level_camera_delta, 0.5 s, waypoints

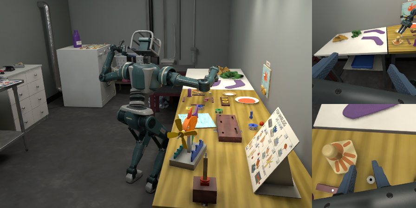R 452 638 2367, -11 80 58, 98 0 18, 35. L -218 368 2667, 95 27 13, 0 44 -90, 110. Base. Camera 709, -1 32 95, 100 3 0

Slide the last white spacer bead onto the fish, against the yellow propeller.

R510535477498500500500 L500500500 B500500500
